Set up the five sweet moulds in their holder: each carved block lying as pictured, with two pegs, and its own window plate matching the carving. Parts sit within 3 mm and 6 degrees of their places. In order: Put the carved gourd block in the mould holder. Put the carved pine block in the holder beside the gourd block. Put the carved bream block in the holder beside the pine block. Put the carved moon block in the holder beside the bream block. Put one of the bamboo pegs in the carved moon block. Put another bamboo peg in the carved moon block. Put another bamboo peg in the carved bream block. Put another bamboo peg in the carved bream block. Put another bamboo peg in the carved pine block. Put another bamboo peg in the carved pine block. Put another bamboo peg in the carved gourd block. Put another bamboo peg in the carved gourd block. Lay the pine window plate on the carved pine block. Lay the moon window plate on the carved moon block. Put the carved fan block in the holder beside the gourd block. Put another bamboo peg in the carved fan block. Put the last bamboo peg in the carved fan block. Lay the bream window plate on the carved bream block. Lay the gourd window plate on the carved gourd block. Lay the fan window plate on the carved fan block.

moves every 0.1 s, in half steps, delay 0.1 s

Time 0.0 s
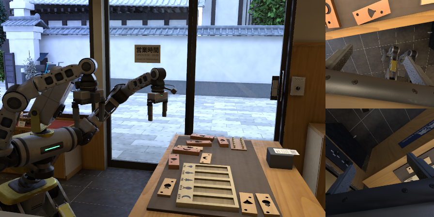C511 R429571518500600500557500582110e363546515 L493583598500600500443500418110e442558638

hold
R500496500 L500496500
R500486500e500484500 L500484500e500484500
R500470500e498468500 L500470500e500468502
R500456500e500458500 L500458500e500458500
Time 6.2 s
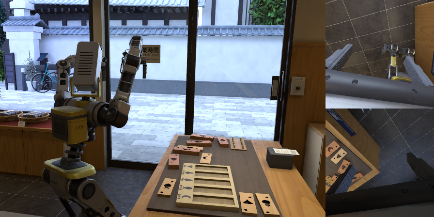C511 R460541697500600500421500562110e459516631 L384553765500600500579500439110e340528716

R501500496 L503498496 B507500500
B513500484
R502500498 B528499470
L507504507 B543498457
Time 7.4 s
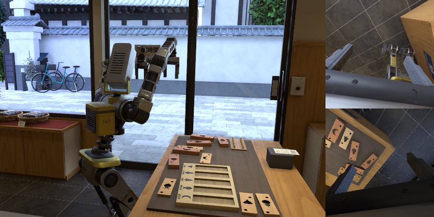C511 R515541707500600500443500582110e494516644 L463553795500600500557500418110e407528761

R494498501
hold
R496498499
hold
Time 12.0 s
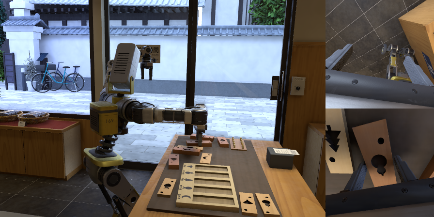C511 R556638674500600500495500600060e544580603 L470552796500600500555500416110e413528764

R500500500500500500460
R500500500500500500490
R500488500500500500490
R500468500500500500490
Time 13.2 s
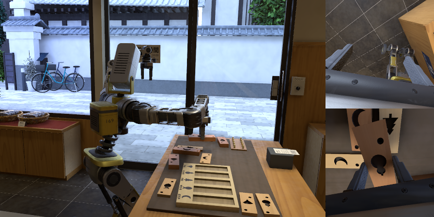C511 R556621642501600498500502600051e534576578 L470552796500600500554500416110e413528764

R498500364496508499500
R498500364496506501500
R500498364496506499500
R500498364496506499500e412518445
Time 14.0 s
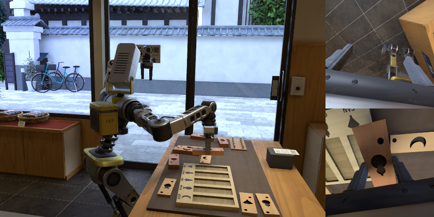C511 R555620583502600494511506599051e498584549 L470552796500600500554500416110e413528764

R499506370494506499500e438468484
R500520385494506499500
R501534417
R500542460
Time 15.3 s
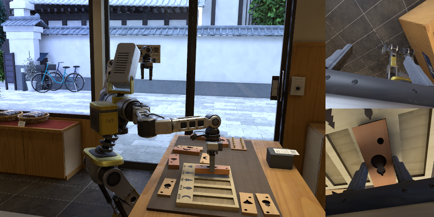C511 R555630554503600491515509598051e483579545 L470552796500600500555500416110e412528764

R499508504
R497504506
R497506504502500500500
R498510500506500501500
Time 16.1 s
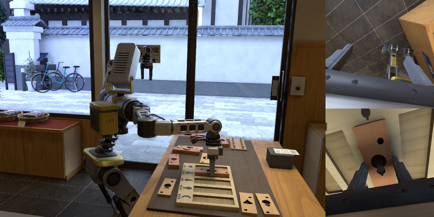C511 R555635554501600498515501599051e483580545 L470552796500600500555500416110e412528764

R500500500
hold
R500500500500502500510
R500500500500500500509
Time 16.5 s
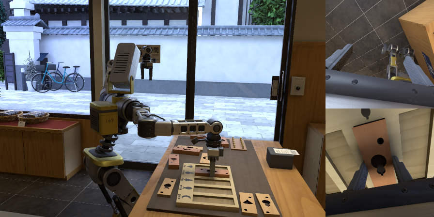C511 R555635554501600500516500599051e483580545 L470552796500600500555500416110e412528764

hold
R500500500500500500500
R500498500
R500480500
R499460504e502504500
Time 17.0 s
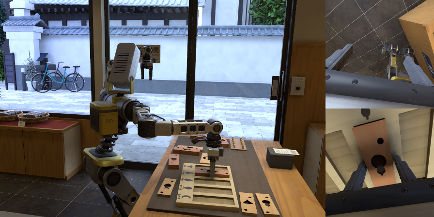C511 R555635554501600500516500599060e483580545 L470552796500600500555500416110e412528764

R501448533500502500500e510504504
R506446566e524502504
R508464599500504500500
R509486621500506500500
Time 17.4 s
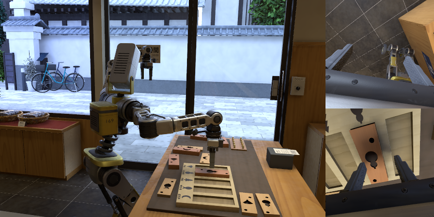C511 R556625561501600500517500599060e485580545 L470552796500600500554500416110e413528764

R507500631500506502500
R509500631500506502500
R509500631500506500500
R509500631502506500500
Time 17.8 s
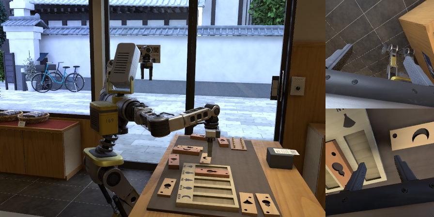C511 R558623588500600500521500598060e498579549 L470552796500600500555500416110e412528764

R509500631502506500500
R509500631502506500500
R510500629500506500500
R510500629500506500500
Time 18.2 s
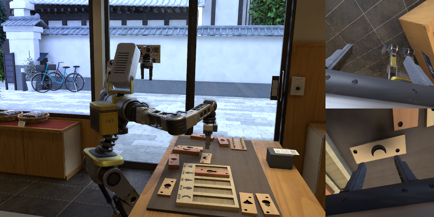C511 R560623616500600500525500597060e517580560 L470552796500600500555500416110e412528764

R509500631502506500500e579498590 Le500500498
R509500631502506498500
R511500631500506498500
R509502631500506500500
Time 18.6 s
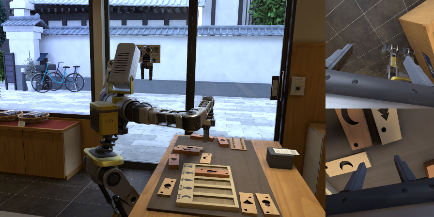C511 R562623644500600500529500596060e534580579 L470552796500600500554500416110e412528764

R509500631502506500500
R509500631502506500500
R509500631500506498500
R510500629500506498500
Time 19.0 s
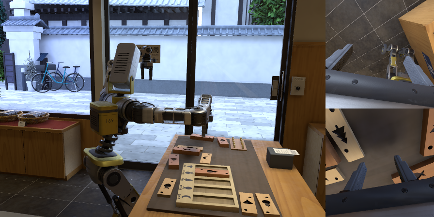C511 R564623673499600500534501594060e544580605 L470552796500600500554500416110e412528764

R511498623
R510500611502504500500
R507500584
R506500554502502498500
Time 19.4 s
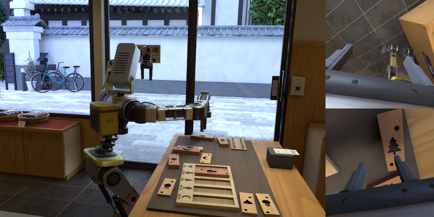C511 R566623699499600499538501593060e545579632 L470552796500600500554500416110e412528764

R504500525
R503500507
hold
hold
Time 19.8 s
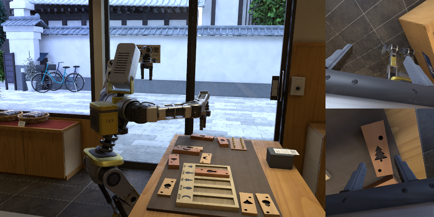C511 R567623707500600500538500592060e543578639 L470552796500600500554500416110e412528764

R500516500
R500534500
R500552500
R498560500
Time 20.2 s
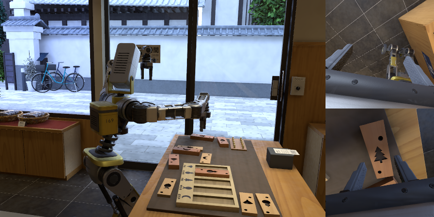C511 R567627707500600500538500592060e543580639 L470552796500600500555500416110e412528764

R498554500
R500538500
R500518500
hold
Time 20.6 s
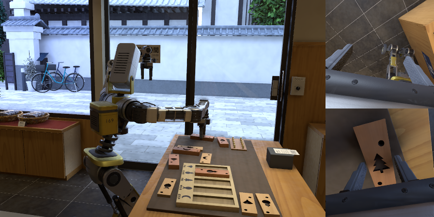C511 R567638706500600500538500592060e543585638 L470552796500600500555500416110e412528764

hold
R500500500500500500460
R500500500500500500460
R500500500500500500460
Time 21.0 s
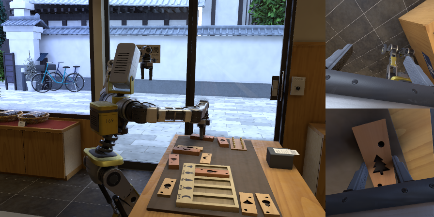C511 R567638707500600500538500592051e543586638 L470552796500600500555500416110e412528764

R500500500500500500490
R500496500500500500490
R500480500500500500490
R500456498500502500500
R499430482500510500500
R497416457500520500500
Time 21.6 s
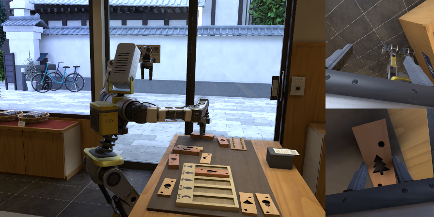C511 R567634706500600500539500592051e543583638 L470552796500600500555500416110e412528764

R495436420502538500500
R492470387502554500500e513486381
R491492369502562500500e504496365
R489498367500564500500
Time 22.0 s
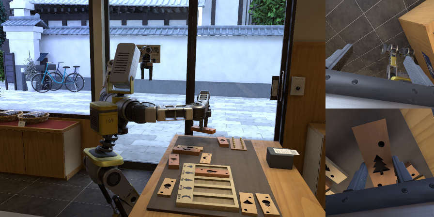C511 R565621691501600501562498579051e546578621 L470552796500600500554500416110e412528764

R489500369500566500500
R491500369500566500500
R491502367502564500500
R489500367502564500500
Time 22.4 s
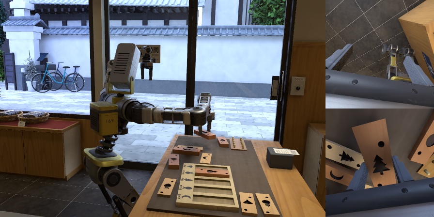C511 R563621662503600502591497541051e541579593 L470552796500600500555500416110e413528764

R489500369500564500500
R491500369498564500500
R491500367500566498500
R491498367500564498500
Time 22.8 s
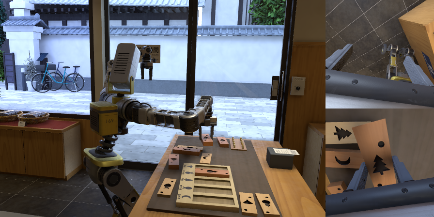C511 R561621634504600501600496495051e528580570 L470552796500600500555500416110e413528764

R491498369498564498500
R491498369498564500500
R491500369498564498500
R489500369498564498500e416502458
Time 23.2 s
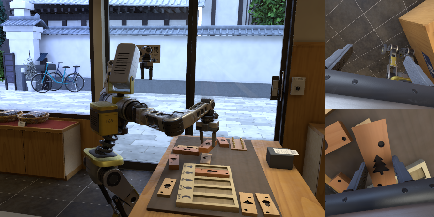C511 R559620606506600499586495449051e508580554 L470552796500600500555500416110e413528764

R489498369498562498500e422506469
R491498369498562500500e431504477
R491498369498564500500e440502482
R489498369498564498500e449500488
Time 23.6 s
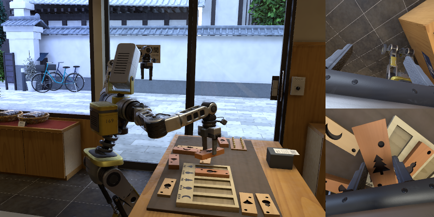C511 R556620577506600496553493415051e491580547 L470552796500600500555500416110e413528764

R489498369496564497500e459498493
R488502371496562499500e470496495
R491514383498556500500e480498497
R493530404498546500500e490502498
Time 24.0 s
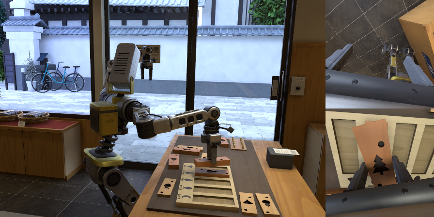C511 R554621549503600492507492401051e481580545 L469552796500600500555500416110e413528764

R497540443498528500500
R499540480
R500524500
hold
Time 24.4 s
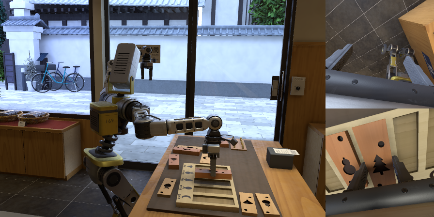C511 R552627535502600491484491402051e480581544 L470552796500600500555500416110e413528764

hold
hold
hold
R502512500
R500524502
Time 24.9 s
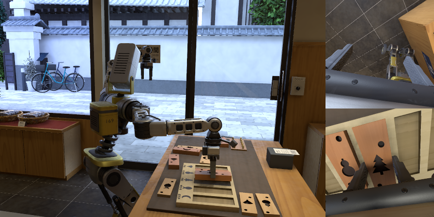C511 R552629535502600491485491402051e480581544 L470552796500600500554500416110e413528764

R497518504
R497506504
R497504504502500500500
R500510502504500501500
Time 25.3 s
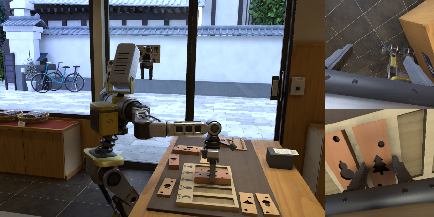C511 R552633536502600491485491402051e479581544 L470552796500600500554500416110e413528764

R502512498512500502500
R502512498516500503500
R502508498512500502500
hold
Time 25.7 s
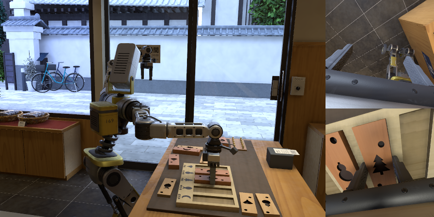C511 R552635535500600499485499401051e480582545 L470552796500600500554500416110e413528764

hold
hold
R500500500500500500510
R500500500500500500509
hold
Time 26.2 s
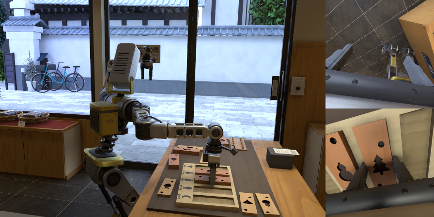C511 R552635535500600500485500401061e481582545 L470552796500600500555500416110e413528764

hold
R500490500
R500470500
R504452515500504500500e508498501
